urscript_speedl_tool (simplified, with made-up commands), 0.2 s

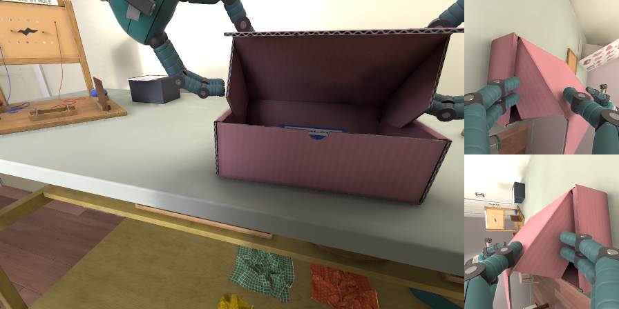R 216 22 259, -68 40 62, 43 90 -11, 49, tips 0 -34 146, 12 32 146, -12 33 147. L -2 14 315, 80 57 18, 59 -80 -12, 57, tips 0 37 145, 12 -36 147, -12 -37 146. Base. Head 17 25. Camera 936, 0 43 90, 100 0 0

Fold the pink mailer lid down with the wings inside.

right: speedl(in_tool([0.000, 0.000, 0.000, 0.00, 0.00, 0.00]), a=5)
right: rq_move(161)
right: set_thumb([0.000, 0.000, 0.000])
right: set_index([0.000, 0.000, 0.000])
right: set_middle([0.000, 0.000, 0.000])
left: speedl(in_tool([-0.004, 0.008, -0.027, 0.16, -0.04, -0.47]), a=5)
left: rq_move(110)
left: set_thumb([0.000, 0.019, 0.000])
left: set_index([0.000, -0.018, 0.000])
left: set_middle([0.000, -0.019, 0.000])
set_base([0.000, 0.000, 0.00])
set_head([0.00, 0.00])
